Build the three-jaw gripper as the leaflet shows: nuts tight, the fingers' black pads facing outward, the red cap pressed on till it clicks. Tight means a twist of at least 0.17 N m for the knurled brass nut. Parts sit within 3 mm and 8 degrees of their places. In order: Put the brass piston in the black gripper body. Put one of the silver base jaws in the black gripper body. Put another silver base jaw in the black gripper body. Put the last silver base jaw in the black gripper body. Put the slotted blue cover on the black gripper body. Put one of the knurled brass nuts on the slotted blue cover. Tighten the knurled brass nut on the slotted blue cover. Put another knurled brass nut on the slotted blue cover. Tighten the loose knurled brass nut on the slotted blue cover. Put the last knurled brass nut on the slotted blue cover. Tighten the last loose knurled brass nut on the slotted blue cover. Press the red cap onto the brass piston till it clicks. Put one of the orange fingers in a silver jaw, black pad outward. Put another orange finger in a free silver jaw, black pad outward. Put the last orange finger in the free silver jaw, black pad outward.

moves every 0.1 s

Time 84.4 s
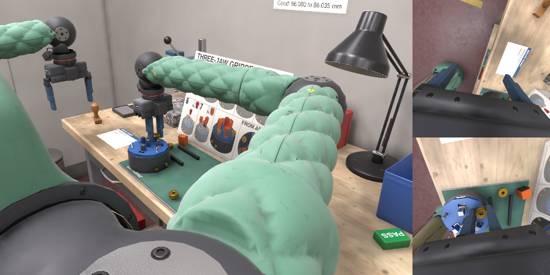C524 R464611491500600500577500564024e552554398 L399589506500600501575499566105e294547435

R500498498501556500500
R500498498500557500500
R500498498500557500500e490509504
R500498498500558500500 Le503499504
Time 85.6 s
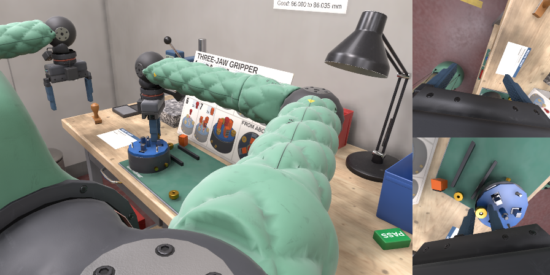C524 R464611490500600500483500402038e551559398 L399589506500600501575499566105e294547435

R500498498500521500500
R501498499500491500500
R501499499500464500500
R500499499500449500500
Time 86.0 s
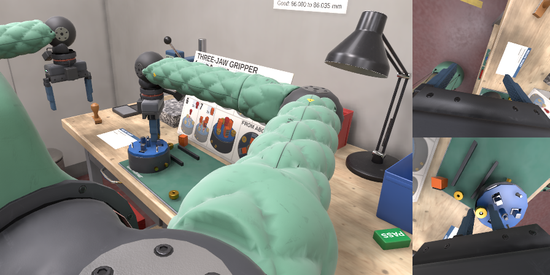C524 R464611490500600499505499400032e551558398 L399589506500600501575499566105e294547435

R500498498500443500500
R500497498500443500500
R501498498500444500500
R501499499500444500500
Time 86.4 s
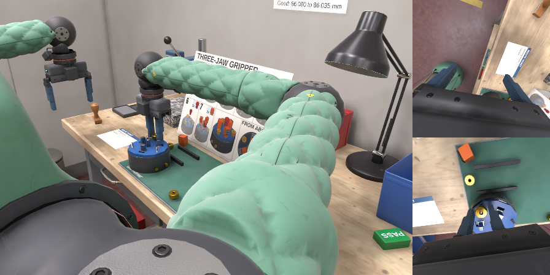C524 R464611490501600500576499436032e551556398 L399589506500600501575499566105e294547435

R500499499500444500500
R500498498500443500500
R500498498500443500500
R500498499500444500500
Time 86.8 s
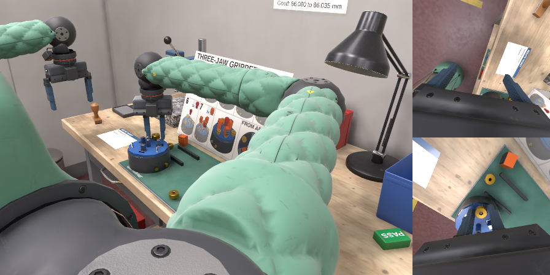C524 R464611490501600500599499511032e551554398 L399589506500600501575499566105e294547435

R500498499500444500500
R500498498500443500500
R500498498500443500500e494506502
R500498498500443500500
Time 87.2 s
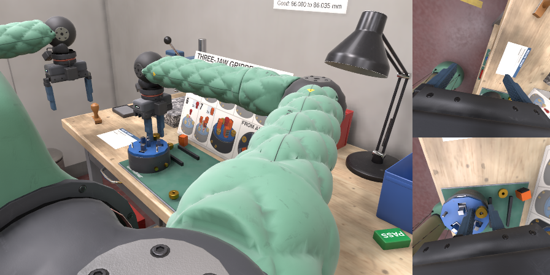C524 R464611490501600501560499580032e552554398 L399589506500600501575499566105e294547435

R500499499500444500500
R500498499500444500500
R500498498500443500500
R500498498500443500500
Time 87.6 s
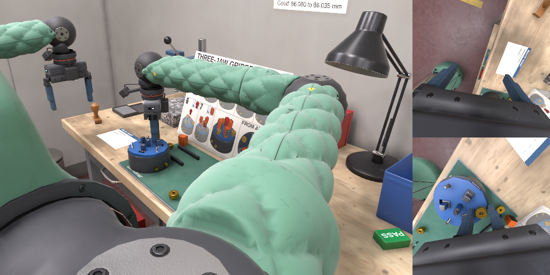C524 R464611490500600501484499599032e552553398 L399589506500600500575499566105e294546435

R500498498500443500500
R500499499500442500500
R500499499500444500500
R500498498499444500500
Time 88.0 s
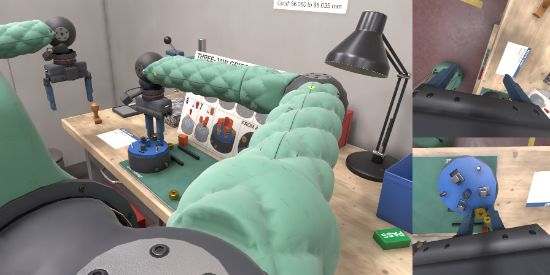C524 R464611491500600501417499556032e552552398 L399589506500600501575499566105e294546435

R500498498499444500500
R500498498500442500500
R501498498500442500500
R501498498500444500500
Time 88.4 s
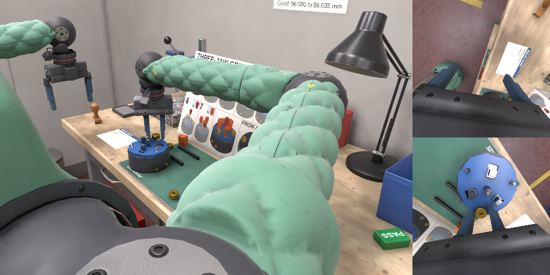C524 R464611490500600499403500478032e552551398 L399589506500600501575499566105e294546435

R500498499500452500468
R500498499501473500500
hold
R501498498500499500500
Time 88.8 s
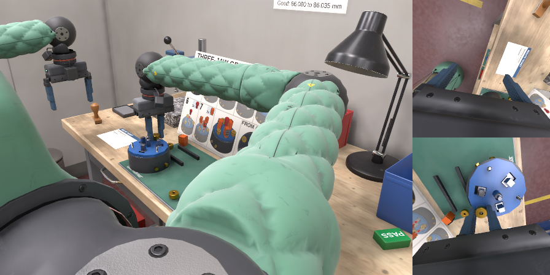C524 R464611490500600500416500446024e552551398 L399589506500600500575499566105e294546435

R500498498
hold
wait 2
R500498498500522500500
R500498498500544500500e492509503
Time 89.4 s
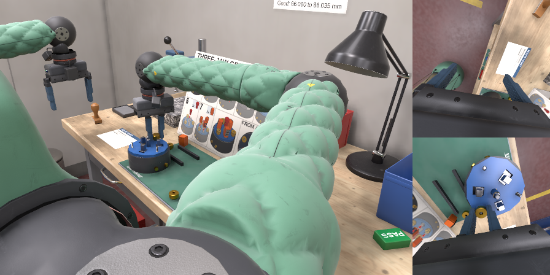C524 R464611490500600500406500465024e552551398 L399589506500600501575499566105e294546435

R500498498500556500500 Le504503504
R500498498500555500500e491506504
R500498498500555500500 Le504507505
R500498498500556500500
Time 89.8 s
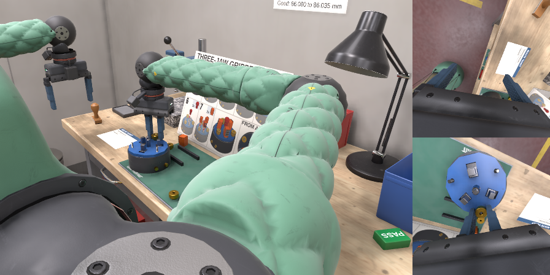C524 R464611490500600500409500542024e552553398 L399589506500600501575499566105e294545435

R500498498500557500500
R500498498501555500500
R500498498501556500500
R500498498500556500500
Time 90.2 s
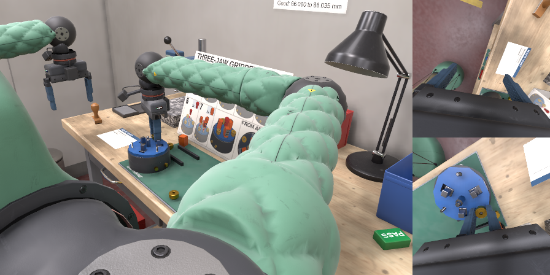C524 R464611490500600501458500591024e552554398 L399589506500600501575499566105e294547435

R500498498500556501500
R500498498501555501500
R500498499501556500500
R500498499500556500500
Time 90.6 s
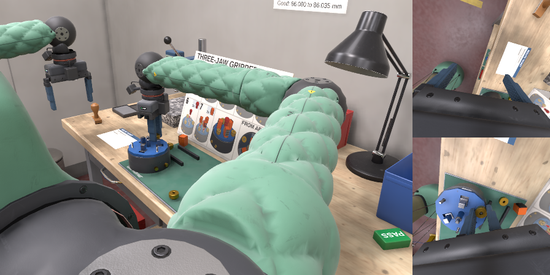C524 R464611490500600500545499589024e552554398 L399589506500600501575499566105e294547435

R500498499501555500500
R500498499501555500500
R500499499501555500500
R500499499501552500500
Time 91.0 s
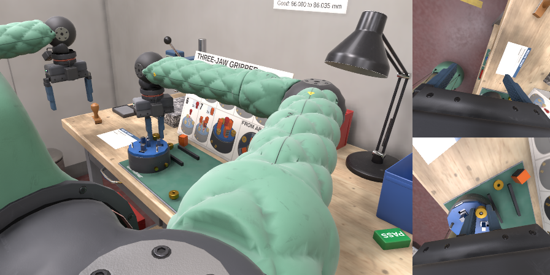C524 R464611490501600500595499531024e552555398 L399589506500600501575499566105e294547435

R500498499500534500500
hold
hold
R500498499501500500500
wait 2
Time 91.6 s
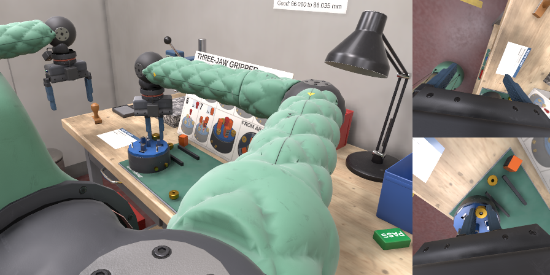C524 R464611490501600500599499511024e552555398 L399589506500600501575499566105e294547435

R500498499500508500500
R500498499500516500500
R500498499501520500500
R500498499501520500500
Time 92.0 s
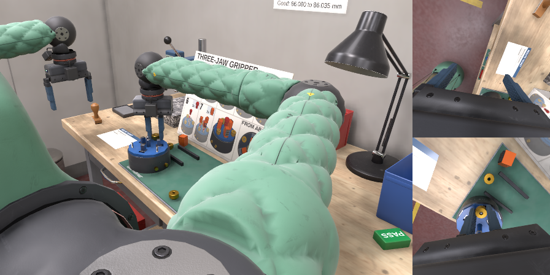C524 R464611490501600500600499492024e551556398 L399589506500600501575499566105e294547435

R500498499500520500500
R500498499500521500500
R500498499500521500500
R500498499501520500500
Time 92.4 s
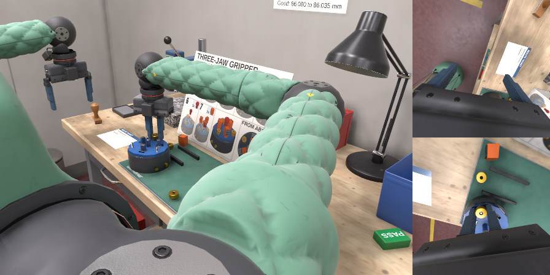C524 R464611490501600500594499467024e551556398 L399589506500600501575499566105e294547435

R500498499501521500500
R500498498500521500500
R500498498500520500500
R500498498500520500500
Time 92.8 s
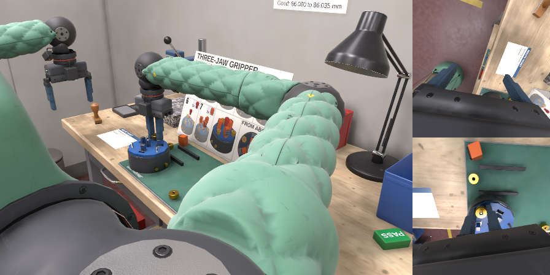C524 R464611490501600500579499438024e551556398 L399589506500600500575499566105e294547435

R500498498500521500500
R500498498500521500500
R500498498500520500500
R500498498500520500500
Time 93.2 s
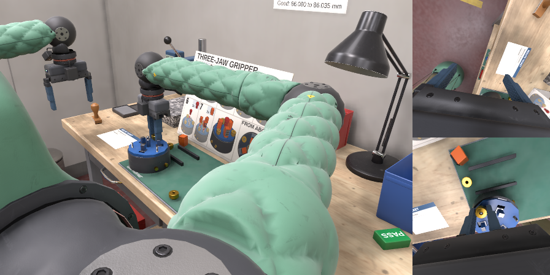C524 R464611490500600500557499418024e551557398 L399589506500600501575499566105e294547435

R500498498500521500500
R500498498500521500500
R500498498500521500500
R500498498500520500500
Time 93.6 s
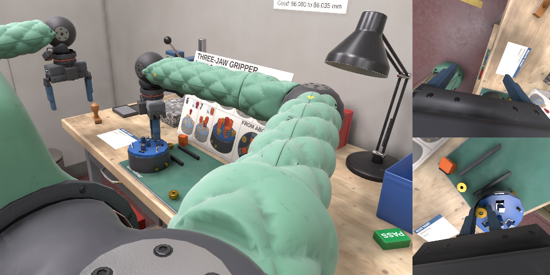C524 R464611490500600500531499405024e551557398 L399589506500600501575499566105e294547435

R500498498500521500500
R501498499500520500500
R501498499500515500500e492507503
R501498498500510500500
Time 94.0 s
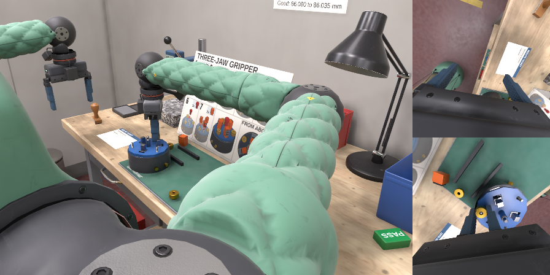C524 R464611490500600499504499400023e551558398 L399589506500600501575499566105e294547435

R500498498500507500500
R500498498500507500500
R500498498500508500500
R500498498500508500500
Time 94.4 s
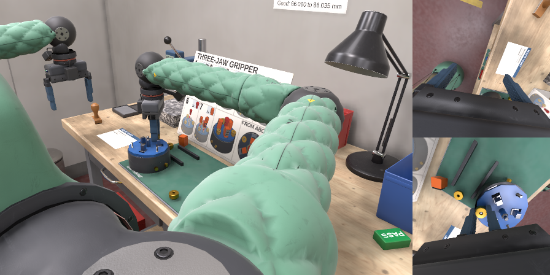C524 R464611490500600500494500400022e551558398 L399589506500600501575499566105e294547435

R500498498500507500500
R500498498500507500500
R500498498500507500500
R500498498500508500500
